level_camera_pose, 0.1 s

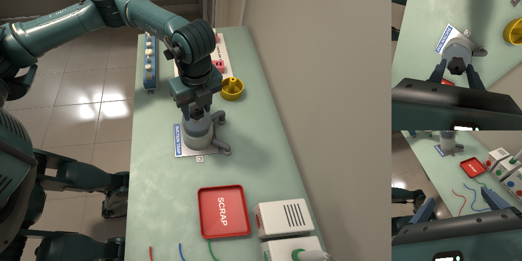R -169 448 -66, 43 60 67, 90 -28 -32, 110. L -9 460 334, 0 100 0, 89 0 45, 48. Base. Camera 609, -2 86 51, 100 2 0
R458612234543560567590472468110 L498615333500600500589500545048 B500500500

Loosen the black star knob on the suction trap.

R458612233 L498615334500600500597500526048
